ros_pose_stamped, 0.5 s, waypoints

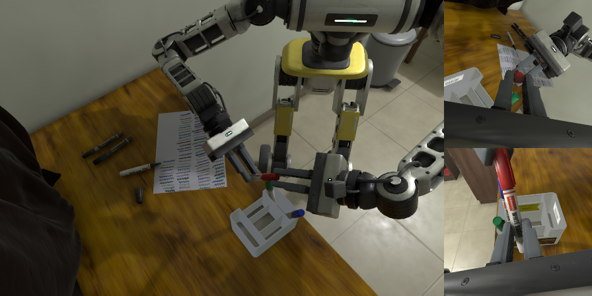R 477 -206 144, 61 62 -50, 75 -66 9, 14. L 516 -144 212, -25 -89 -37, -93 12 33, 14. Camera 816 -174 766, -54 -15 -83, -15 99 -7
right_pose: {position: {x: 0.4769, y: -0.2059, z: 0.1444}, orientation: {x: -0.780, y: -0.377, z: -0.470, w: 0.169}}
right_gripper: {position: 0.0138}
left_pose: {position: {x: 0.5158, y: -0.1442, z: 0.2122}, orientation: {x: 0.612, y: -0.558, z: 0.252, w: 0.501}}
left_gripper: {position: 0.0143}

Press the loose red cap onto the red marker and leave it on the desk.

right_pose: {position: {x: 0.4803, y: -0.1999, z: 0.1538}, orientation: {x: -0.777, y: -0.378, z: -0.474, w: 0.170}}
right_gripper: {position: 0.0000}
left_pose: {position: {x: 0.5103, y: -0.1519, z: 0.2026}, orientation: {x: 0.612, y: -0.561, z: 0.251, w: 0.498}}
left_gripper: {position: 0.0002}
